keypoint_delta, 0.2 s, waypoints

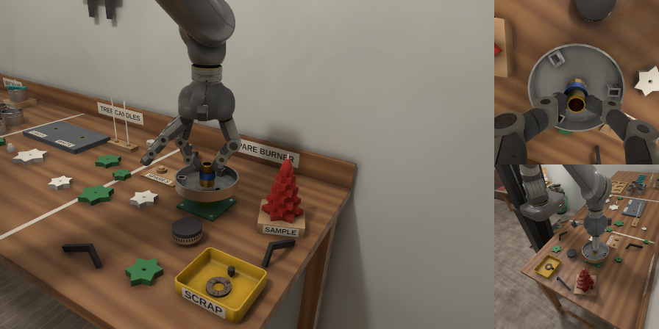R -71 329 693, 0 100 0, -100 0 4, 18, tips 0 -22 176, 30 122 159, 0 19 178, -30 123 158. Camera 1239, 2 43 90, 100 -5 0

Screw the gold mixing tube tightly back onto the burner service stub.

R500500501485499499515499501t500536480i500492506m500450467r500492506
